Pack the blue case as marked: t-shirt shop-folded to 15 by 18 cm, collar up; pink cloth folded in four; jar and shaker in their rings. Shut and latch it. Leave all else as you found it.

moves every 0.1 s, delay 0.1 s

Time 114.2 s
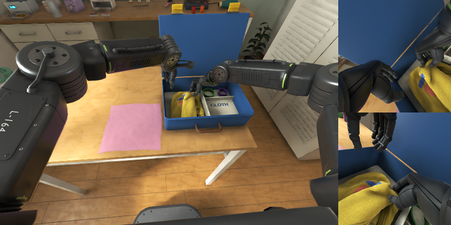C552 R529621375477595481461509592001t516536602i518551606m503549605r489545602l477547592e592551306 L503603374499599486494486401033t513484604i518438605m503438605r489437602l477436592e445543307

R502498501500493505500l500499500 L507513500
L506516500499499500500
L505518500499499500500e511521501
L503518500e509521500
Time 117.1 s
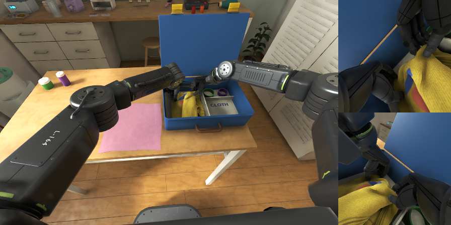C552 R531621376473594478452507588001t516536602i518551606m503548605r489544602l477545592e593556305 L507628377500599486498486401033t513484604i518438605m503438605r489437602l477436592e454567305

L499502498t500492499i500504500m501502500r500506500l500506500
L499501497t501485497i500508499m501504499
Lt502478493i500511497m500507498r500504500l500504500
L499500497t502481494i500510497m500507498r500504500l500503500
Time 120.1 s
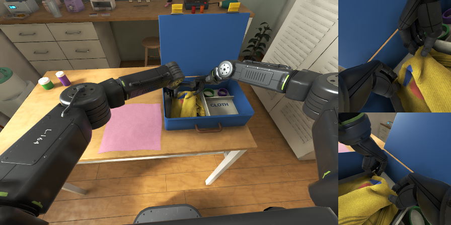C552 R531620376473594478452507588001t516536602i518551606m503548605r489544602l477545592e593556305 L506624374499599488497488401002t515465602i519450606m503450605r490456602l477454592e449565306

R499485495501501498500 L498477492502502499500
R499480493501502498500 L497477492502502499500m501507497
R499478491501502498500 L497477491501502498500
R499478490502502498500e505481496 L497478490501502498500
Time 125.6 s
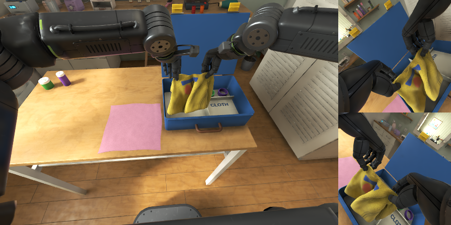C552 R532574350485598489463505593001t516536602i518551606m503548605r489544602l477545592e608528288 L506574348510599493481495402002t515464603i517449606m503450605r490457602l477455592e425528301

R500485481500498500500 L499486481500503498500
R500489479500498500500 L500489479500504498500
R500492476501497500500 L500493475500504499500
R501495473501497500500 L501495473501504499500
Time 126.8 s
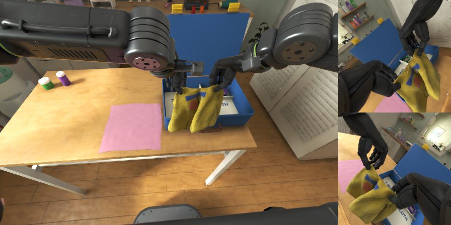C552 R534569327485598491455502589001t516537602i518551606m503548605r489544602l477545592e618531275 L507569324513599495470499404002t516464603i518450606m503451605r490457602l477455592e419521296

R501525483 L500525483
R500525487500500500500 L500525488500500500500
R500518493 L499518493
R499509496 L499509496
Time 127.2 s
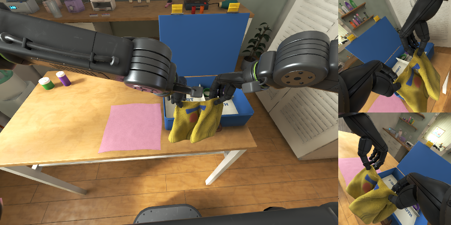C552 R535576321484598492455500589001t516537602i518551606m503548605r489544602l477545592e621535272 L508577319513599495470500405002t516464603i518450606m503451605r490457602l477455592e420521296

hold
hold
hold
hold
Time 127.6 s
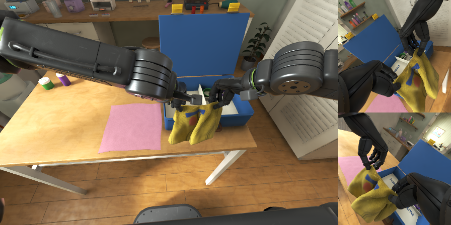C552 R535579320484598492455500589001t516537602i518551606m503548605r489544602l477545592e621536272 L508579318513599495470499405002t516464603i518450606m503451605r490457602l477456592e420522297

hold
hold
hold
hold
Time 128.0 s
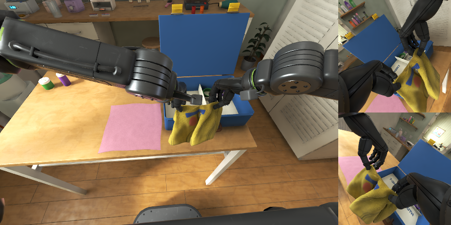C552 R535579320485598492455501589001t516537602i518551606m503548605r489544602l477545592e621536272 L508579318513599495470499405002t516464603i518450606m503451605r490457602l477456592e420522297

hold
hold
hold
hold
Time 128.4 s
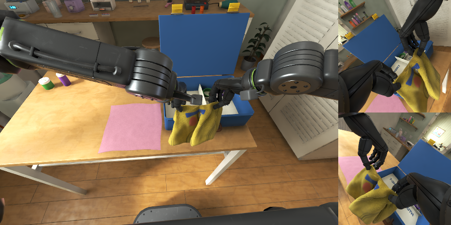C552 R535579320485598492455501589001t516537602i518551606m503548605r489544602l477545592e621536272 L508579318513599495470499405002t516464603i518450606m503451605r490457602l477456592e420522297

hold
hold
hold
hold
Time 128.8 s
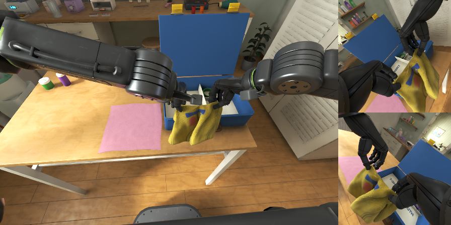C552 R535579320485598492455501589001t516537602i518551606m503548605r489544602l477545592e621536272 L508579318513599495470499405002t516464603i518450606m503451605r490457602l477456592e420522297

hold
hold
hold
hold
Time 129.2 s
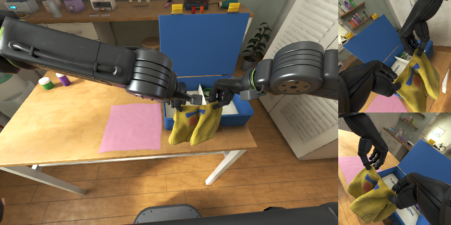C552 R535579320485598492455501589001t516537602i518551606m503548605r489544602l477545592e621536272 L508579318513599495470499405002t516464603i518450606m503451605r490457602l477456592e420522297

R499507503499501500500 L499507503500498501500
R499514508498502500500 L499513508499497502500
R498519515497502501500 L498519515498496503500
R498520520497502501500 L498519521498496503500
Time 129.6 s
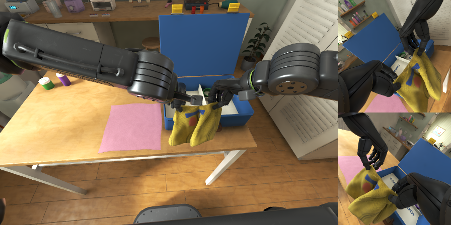C552 R535581321484598491456501590001t516537602i518551606m503548605r489544602l477545592e621536273 L508581319512599495472499404002t516464603i518450606m503451605r490457602l477456592e421522298

R498520522497502501500 L498520522498496503500
R497519522497501501500 L498519521498496503500
R498519521497500501500e490498516 L498519520498496503500e509509506
R498519520497500501500 L498519520499496503500e510508506
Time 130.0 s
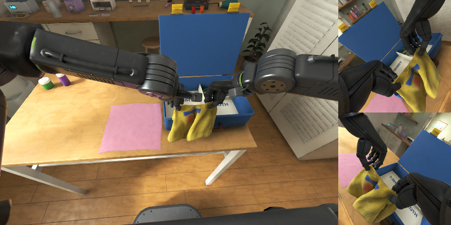C552 R534588328483598487458505590001t516536602i518551606m503548605r489544602l477545592e618537278 L507588326509599492476495403002t516464603i519450606m503451605r490457602l477456592e424526300

R498518520497500501500 L498519520499496503500
R498518520497499502500 L498519519499496503500
R498518520 L499519519499496503500
R499518520498499502500 L499518520499496503500
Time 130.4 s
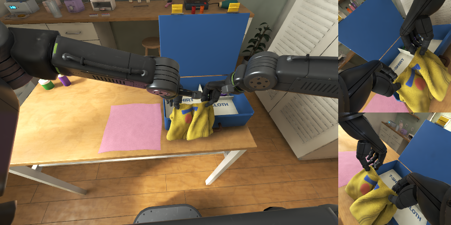C552 R533594335482597482457508590001t516536602i518551606m503548605r489544602l477545592e615536283 L507595333505599490481492402002t516464603i519450606m503451605r490457602l477456592e427530302

R499518520498499501500 L499518520499496502500t500483492
R499518521497499502500 L499517521499496502500
R498517521 L499517521500496502500
R498517522498499502500 L499517521500497502500
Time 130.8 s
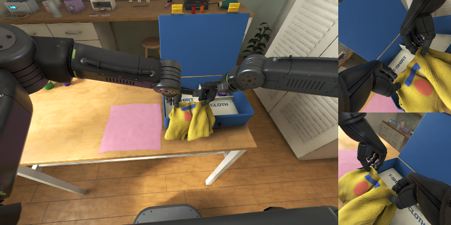C552 R533601342480596479455510589001t516536602i518551606m503548605r489544602l477545592e612538288 L507601340503599489486489402002t515464603i519450606m503451605r490457602l477456592e430534304

R498517521498499502500 L499517521500497502500
R499517521498499502500 L499517521499497501500e513511504
R499516522498499502500 L499516522499497501500
R499516523 L499516522499497501500
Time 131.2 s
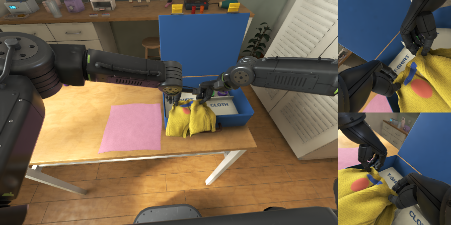C552 R533607350478594475454512588001t516536602i518551606m503548605r489544602l477545592e608541293 L506607348501599488490488401002t515464603i519450606m503451605r490457602l477456592e434538306

R498515523498500502500 L499515522500497502500
R498515522498500501500 L499515522500498502500
R498515522 L499515522500498501500
R498515522e483512515 L499514523r500501500
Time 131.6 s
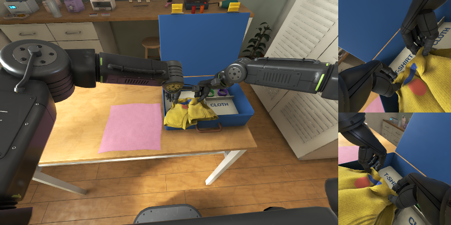C552 R532612358477593472453514587001t516536602i518551606m503548605r489544602l477545592e603545298 L506612355499599486493486401002t515464603i519450606m503451605r490457602l477456592e439542307

R497514523e482512515 L499514523
R497513523e482511514 L498513523501499500500
R498512522501500500500e481512514 L498512522
R498510521 L498510521501499500500
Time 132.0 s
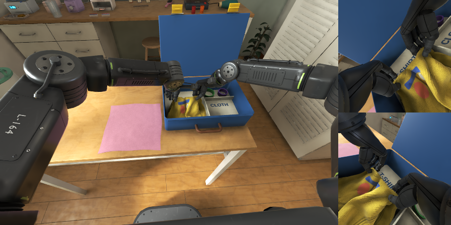C552 R531618366477593472453515587001t516536602i518551606m503548605r489544602l477545592e597549302 L506618363499599486495485401001t515464603i519450606m503451605r490457602l477456592e443547307

R498507519 L498507519
R498505517 L498505517
R498503515 L498504515
R498502513500500500500 L498502513
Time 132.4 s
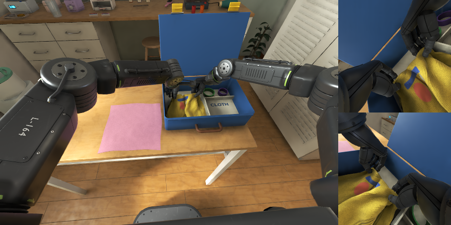C552 R531620373476593472452514587001t516536602i518551606m503548605r489544602l477545592e592552306 L506620370499599486495486401001t515464603i519450606m503451605r490457602l477456592e448551307

R498502510 L498502511
R498501508 L499501508e508512499
R499501505 L499500506e506512499
R499500504 L499500503e504511499
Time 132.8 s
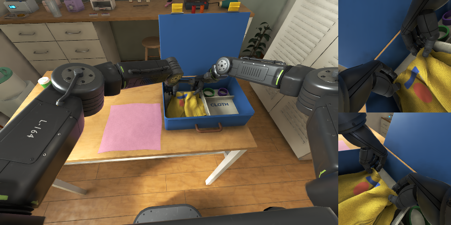C552 R531621377476593472452514587001t516536602i518551606m503548605r489544602l477545592e588555308 L505621375499599486495486401001t515464603i519450606m503451605r490457602l477456592e451554307

R499499502501500500500t499512495i499487496m501495498 L498500502
Rt498506498i499491497m501497499
Rt498504499i499492498r500499500
Rl500499500
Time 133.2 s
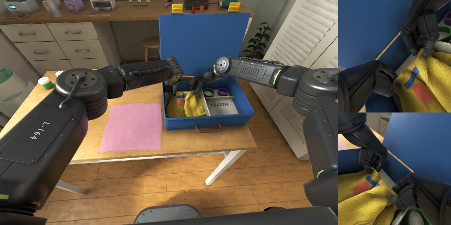C552 R530622378476593472452514587002t516536603i518551606m503549605r489544602l477545592e587556308 L505622376499599486496486401001t515464603i519450606m503451605r490457602l477456592e451557307

hold
Rt498506498
R499498498i500493498 L499498498
R499497497 L499497497
R500494495r500499500 L500493495e496502499
R500490493m500497499 L500490492501500500500e493499500
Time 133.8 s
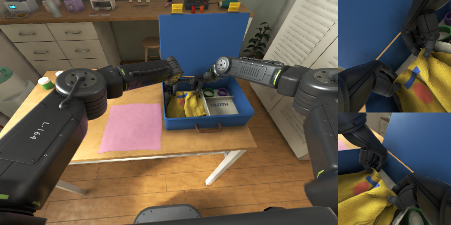C552 R530621378476593472452514587002t515534603i518550606m504548605r489543602l477544592e588555308 L505621376499599486496486401001t515464603i519450606m503451605r490457602l477456592e451557307

R500485490501500501500t498508497i500492497 L500485489
R500481487 L499481487502501500500
R501476485502500501500t499509497i499491497m500496499 L499476485
R501472483t499512495i499490496m500495498 L499473483502501499500
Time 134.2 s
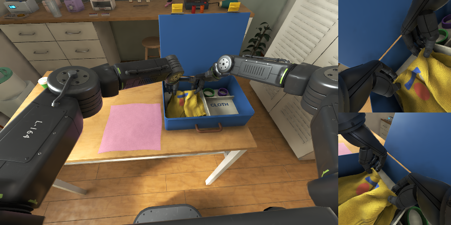C552 R531617376475593473452513587002t515534603i518549606m504548605r489543602l477544592e591552306 L505617373499599488495487401001t515464603i519450606m503451605r490457602l477456592e447555307

R501470482502500500500t499514495i499489496 L499470483502501499500
R500468482503500499500t499516493i499488495m500494497e514479489 L499469483502502498500
R500468483503500499500t500518492i499486495e512476489 L499468483501503498500
R499467483503501498500t500518491l500499500e511477490 L499467483501504497500e485482497
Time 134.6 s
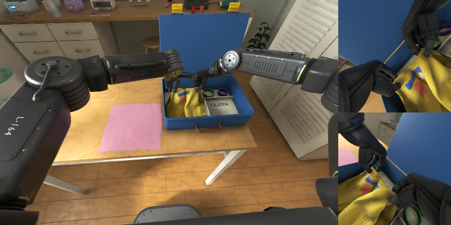C552 R531608371475594476453510587001t515535603i517550606m503548605r489542602l477544592e597546303 L506608369500600490494490401001t515464603i519450606m503451605r490457602l477456592e441549307

R499467484503501497500 L499467484501504497500e484479496
R499466484504501497500i500485494m501494497r500499500 L498467484501504497500e484482496
R498467484504501497500t500518492 L497467485501504497500e485484496
R498467484503501497500 L498467484501505497500e484485495
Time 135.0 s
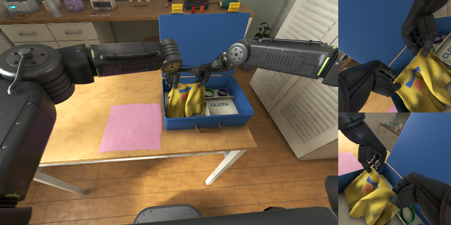C552 R532597366478595480454508588001t515535603i517550606m503547605r489542602l477543592e601539299 L506597364503600492489493401001t515464603i519450606m503451605r490457602l477456592e435542306

R497466484503501497500 L497467484501504497500
R496465484503501497500m500493497 L496465485502504497500
R495464484504501498500 L495464485502503496500
R494462484504501498500 L493462484502502496500
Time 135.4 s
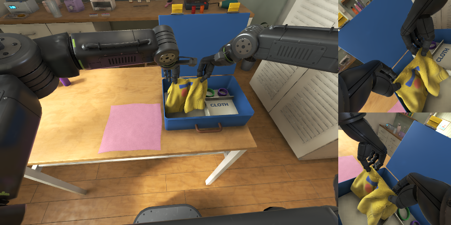C552 R531586361481597485455505589001t515535603i517550606m503548605r489542603l477543592e604533295 L505586359506600494484495401001t515464603i519450606m503451605r490457602l477456592e430537304

R491462484504501498500 L491462484501502496500
R490464484503502498500e498481494 L489464484501502496500m501507497
R488471484503502498500 L488471485501502496500
R486479485503502498500 L486480486501501496500
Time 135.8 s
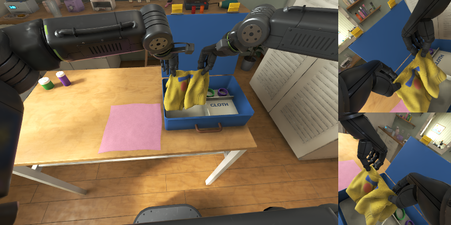C552 R529574356483598490457502590001t515535603i517550606m503547605r489542603l477543592e605527291 L503574354510599496482498402001t515464603i519450606m503451605r490457602l477456592e424532302

R483488486 L484488486501501497500m500507497
R480493487501501499500 L481494487500501498500e478498490
R477497487 L477496487500502499500e476498488
R474498487500501500500 L473498487499502499500
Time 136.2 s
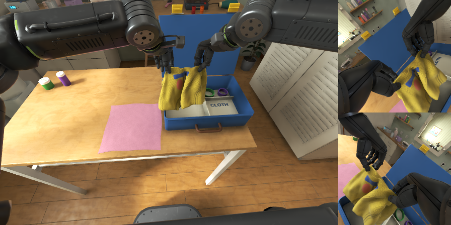C552 R524569352484598493459500591001t515535603i517550606m503547605r489542603l477543592e604523291 L498569350514599497480500402001t516464603i519450606m503451605r490457602l477456592e417531299

R469498487500501500500 L469498487
R466498487 L466498487499501498500
R464498487500501500500e475486513 L464499487
R464499488 L464499488500501499500
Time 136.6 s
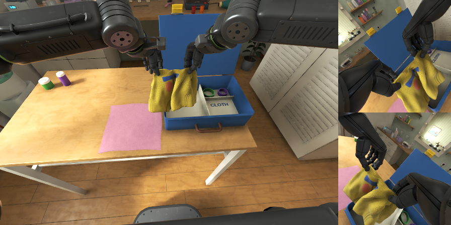C552 R515568348484598493460500592001t515535603i517550606m503547605r489542603l477543592e598520294 L489568346515599497479500402001t516464603i519450606m503451605r490457602l477456592e407531293

R468499490500501500500 L467499490
R473499491 L472499492500501500500
R479499494 L479499494
R485500495501501501500 L485499495499501500500
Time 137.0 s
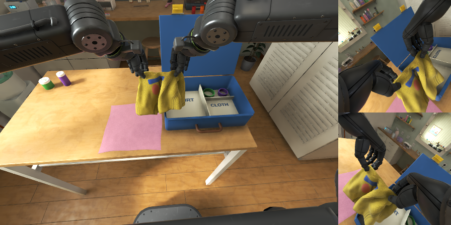C552 R504568344485599493461501592001t515535603i517550606m503547605r489542603l477543592e591516298 L478568342516599497478501403001t516464603i519450606m503451605r490457602l477456592e398533287

R490500497 L491499497
hold
R499499498500500500500
hold
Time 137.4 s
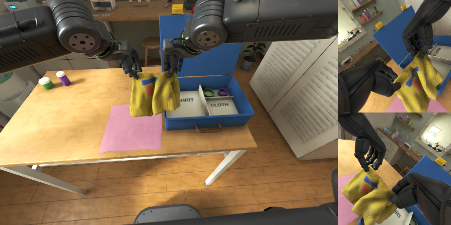C552 R500568343484598494461500592001t515535603i517550606m503547605r489542603l477543592e587515299 L474568341516599496477500403001t516464603i519450606m503451605r490457602l477456592e395534284

hold
hold
hold
R500500499
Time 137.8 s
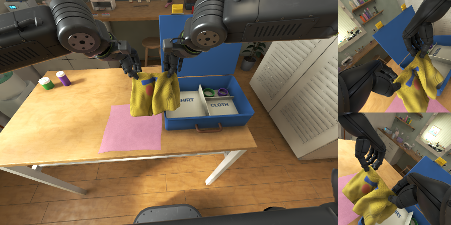C552 R500568343484598493461500592001t515535603i517550606m503547605r489542603l477543592e587515299 L474568341516599496477500403001t516464603i519450606m503451605r490457602l477456592e395534284

hold
R501501499 L501500499
hold
R501500499
L501499499
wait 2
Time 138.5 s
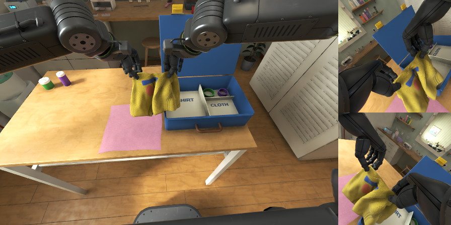C552 R500568343484598493461500592001t515535603i517550606m503547605r489542603l477543592e587515299 L474568341516599496477500403001t516464603i519450606m503451605r490457602l477456592e395534284

hold
B500502500
B501507500
B501516500
B502526500
